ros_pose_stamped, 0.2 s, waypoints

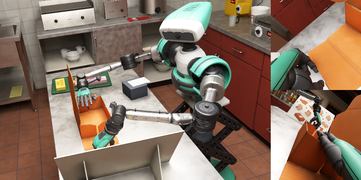R 594 -106 13, -4 56 -83, 13 82 55, 28, tips 51 105 74, 27 143 97, 4 154 102, -18 145 97, -40 126 81. L 601 302 31, -21 -10 -97, -97 17 19, 11, tips 16 -29 124, 15 -65 125, 6 -44 74, -10 -40 66, -21 -39 59. Base. Camera 749 1283 842, -25 -85 -47, -95 32 -6
right_pose: {position: {x: 0.5943, y: -0.1057, z: 0.0132}, orientation: {x: -0.056, y: -0.954, z: -0.291, w: 0.041}}
right_gripper: {position: 0.0280}
right_thumb: {thumb_x: 0.0514, thumb_y: 0.1055, thumb_z: 0.0740}
right_index: {index_x: 0.0269, index_y: 0.1432, index_z: 0.0967}
right_middle: {middle_x: 0.0044, middle_y: 0.1537, middle_z: 0.1017}
right_ring: {ring_x: -0.0175, ring_y: 0.1446, ring_z: 0.0974}
right_little: {little_x: -0.0403, little_y: 0.1259, little_z: 0.0815}
left_pose: {position: {x: 0.6014, y: 0.3018, z: 0.0308}, orientation: {x: 0.645, y: -0.756, z: -0.031, w: 0.111}}
left_gripper: {position: 0.0106}
left_thumb: {thumb_x: 0.0162, thumb_y: -0.0287, thumb_z: 0.1243}
left_index: {index_x: 0.0150, index_y: -0.0648, index_z: 0.1251}
left_middle: {middle_x: 0.0061, middle_y: -0.0437, middle_z: 0.0743}
left_ring: {ring_x: -0.0099, ring_y: -0.0405, ring_z: 0.0658}
left_little: {little_x: -0.0214, little_y: -0.0391, little_z: 0.0595}
base: {forward: 0.0000, left: 0.0000, turn_left: 0.000}

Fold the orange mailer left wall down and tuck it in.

right_pose: {position: {x: 0.5932, y: -0.1053, z: -0.0071}, orientation: {x: -0.059, y: -0.956, z: -0.283, w: 0.053}}
right_gripper: {position: 0.0303}
right_thumb: {thumb_x: 0.0537, thumb_y: 0.1029, thumb_z: 0.0770}
right_middle: {middle_x: 0.0044, middle_y: 0.1528, middle_z: 0.1023}
right_ring: {ring_x: -0.0175, ring_y: 0.1447, ring_z: 0.0973}
right_little: {little_x: -0.0423, little_y: 0.1268, little_z: 0.0780}
left_pose: {position: {x: 0.6036, y: 0.2896, z: 0.0401}, orientation: {x: 0.638, y: -0.754, z: 0.035, w: 0.149}}
left_gripper: {position: 0.0114}
left_thumb: {thumb_x: 0.0155, thumb_y: -0.0289, thumb_z: 0.1241}
left_index: {index_x: 0.0150, index_y: -0.0671, index_z: 0.1255}
left_middle: {middle_x: 0.0060, middle_y: -0.0436, middle_z: 0.0739}
left_ring: {ring_x: -0.0099, ring_y: -0.0406, ring_z: 0.0657}
left_little: {little_x: -0.0208, little_y: -0.0391, little_z: 0.0588}
base: {forward: 0.0001, left: 0.0000, turn_left: 0.000}
